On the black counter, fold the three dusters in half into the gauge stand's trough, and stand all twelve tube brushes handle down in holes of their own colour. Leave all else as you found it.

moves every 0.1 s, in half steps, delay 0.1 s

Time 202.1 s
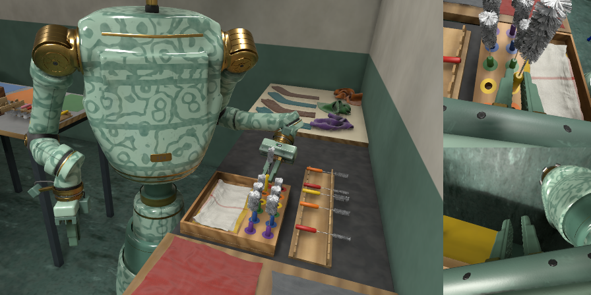C525 R413655420502599486482514597015e369613485 L542634473462561430411497546013e499606545

L487524489494506498500e496500500
L491522490e500498502
L496516494498502498500e502498502
L500508498
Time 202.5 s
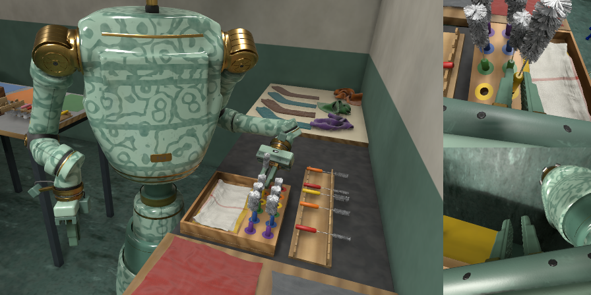C525 R413655420502599486482514597015e369613485 L539638471460558429413500550013e498606544

hold
hold
L500502500
L500506500
L500510498
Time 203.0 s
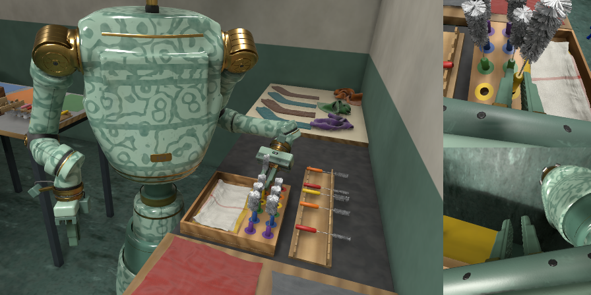C525 R413655420502599486482514597015e369613485 L539639471460558429413501550013e498606544

L500514498502500500500
L500516500
L500516502e504498504
L500516502e509496510
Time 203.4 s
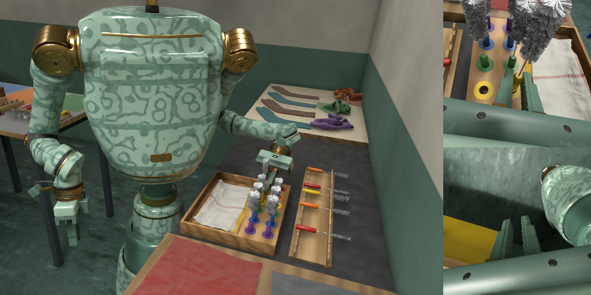C525 R413655420502599486482514597015e369613485 L539642470460558430413500550013e498607543

L500518502e506498506
L500520500
L500520500
L500516500
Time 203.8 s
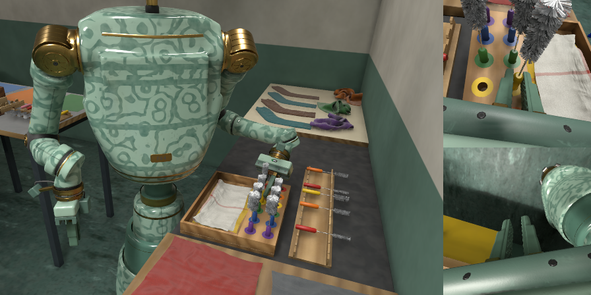C525 R413655420502599486482514597015e369613485 L539647471460558430413500550013e498606544

L500510500
L500506500
hold
hold
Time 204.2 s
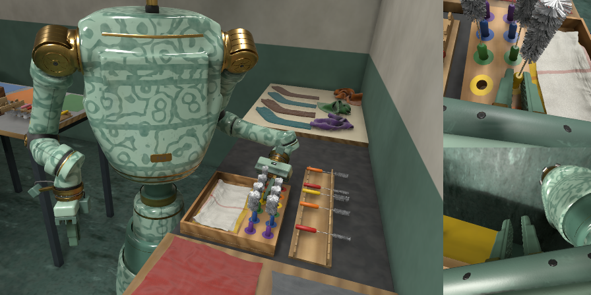C525 R413655420502599486482514597015e369613485 L539649470460558430413500550013e498607543

hold
L500498500500500500513
hold
hold
hold
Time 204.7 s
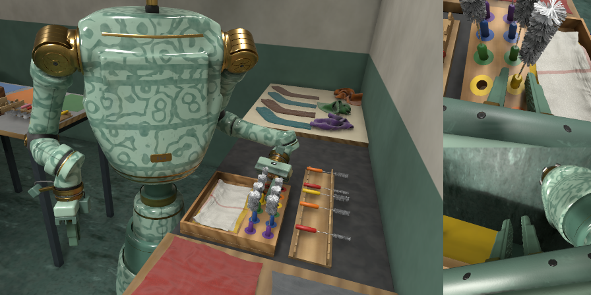C525 R413655420502599486482514597015e369613485 L539649470460559430413500550026e498607543

hold
hold
hold
hold
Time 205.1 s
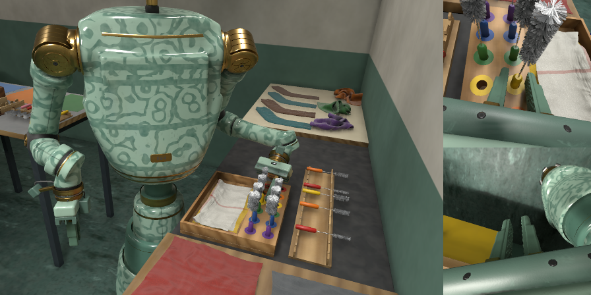C525 R413655420502599486482514597015e369613485 L539649470460559430413500550026e498607543

hold
hold
L502496508
L507490514
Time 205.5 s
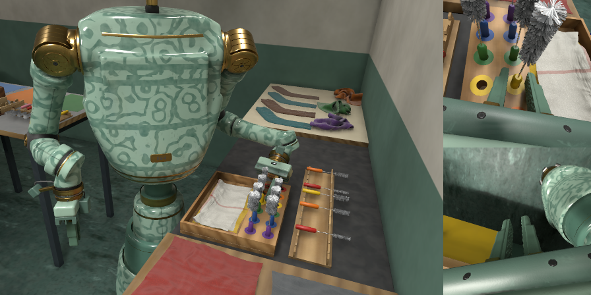C525 R413655420502599486482514597015e369613485 L539649470460559430413500550026e498607543

L511482521
L513478525
L513478525
L515478523
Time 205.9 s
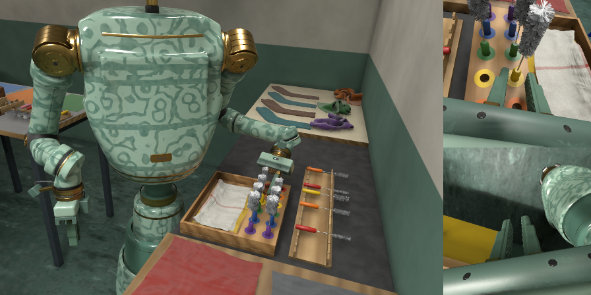C525 R413655420502599486482514597015e369613485 L541646474460559430413500550026e500605547

L517482519500500502500
L517484515
L521488513504496502500
L523488513508492502500e515494509
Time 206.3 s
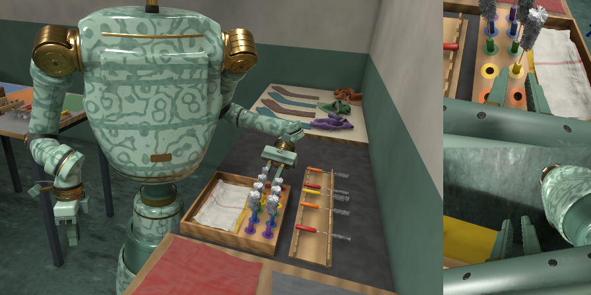C525 R413655420502599486482514597015e369613485 L545642479459558430413500550026e504602552

L525488511512490503500e519494509
L526490509514488505500e523492513
L530492508516486507500e529490514
L530492508518484507500e531490514
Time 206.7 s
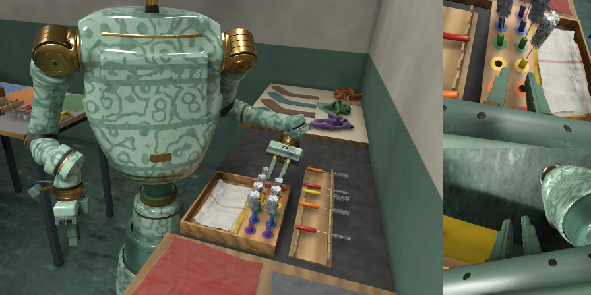C525 R413655420502599486482514597015e369613485 L550639481463563432410493543026e508600554

L532490508523482509500e533488514
L532492506525480509500e537486514
L532494506525480509500e541484516
L532494506526478509500e547482516
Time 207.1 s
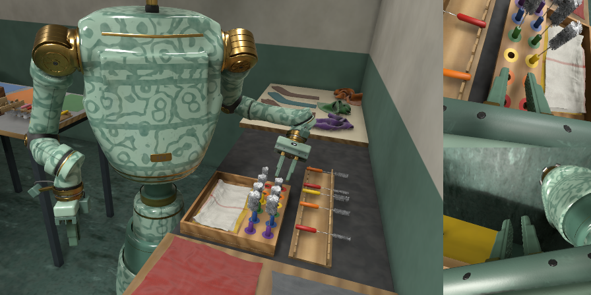C525 R413655420502599486482514597015e369613485 L556638483466570437407483532026e515597558

L534492506527476511500e551480513
L534494506529476510500e555478511
L532496506529476510500
L532496506529476510500
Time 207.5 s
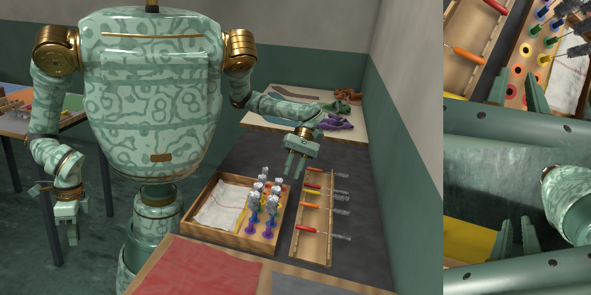C525 R413655420502599486482514597015e369613485 L564636485470580448405470508026e526593561

L530496506529476510500
L528498506527478511500
L526498509526478509500
L526498509526478509500
